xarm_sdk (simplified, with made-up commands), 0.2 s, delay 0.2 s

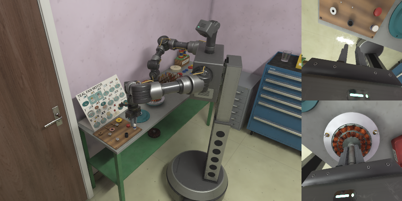R 460 -168 67, 0 0 -100, 72 -69 0, 19. L 472 330 138, -1 0 -100, -30 -95 0, 23. Base. Camera 31 1464 1121, 23 -80 -55, -96 -27 0
right.set_servo_cartesian([460.4, -167.6, 66.8, 180.0, 0.1, 46.4])
right.set_gripper_position(145)
left.set_servo_cartesian([472.4, 330.1, 137.7, 180.0, 0.3, -17.4])
left.set_gripper_position(176)
base.move(0.0, 0.0, 0.0)

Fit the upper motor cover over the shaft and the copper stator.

right.set_servo_cartesian([460.6, -168.0, 126.1, 180.3, 0.0, 46.4])
right.set_gripper_position(144)
left.set_servo_cartesian([474.4, 318.6, 160.0, 179.9, 0.4, -20.3])
left.set_gripper_position(485)
